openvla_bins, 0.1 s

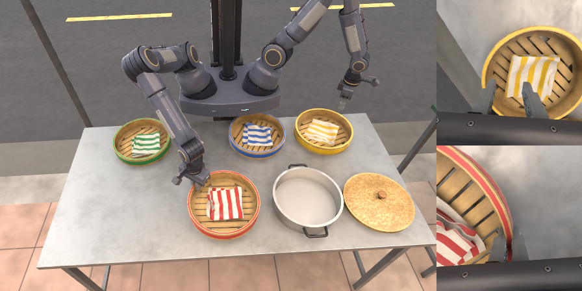R -85 161 1132, 2 66 76, -84 -40 37, 6. L 565 -188 1323, 2 65 76, -47 67 -57, 38. Base. Camera 1796, -2 -65 -76

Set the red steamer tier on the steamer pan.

130 124 124 128 128 128 0 128 128 128 128 128 128 89 128 128 128
